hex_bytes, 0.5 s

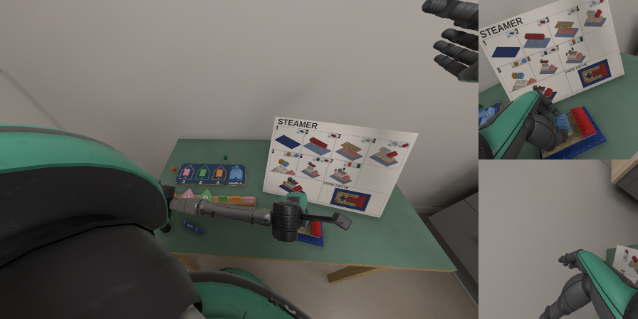R 324 44 332, -34 -15 93, 89 28 37, 96, tips 15 -12 123, 21 106 124, 4 106 125, -13 107 122, -28 104 102. L 182 500 210, 33 94 -9, -25 0 -97, 14, tips 15 -27 124, 15 -68 125, 7 -44 66, -10 -41 59, -21 -40 53. Base. Head 34 44. Camera 578, -3 73 68, 100 4 0

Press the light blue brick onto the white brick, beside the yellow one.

80080080080080080000080080080080080080080080080080080080080080080082B7F97BF800800800FEB8008008008008008008017F27CE8027F37E37FC7F67F3800800800800800
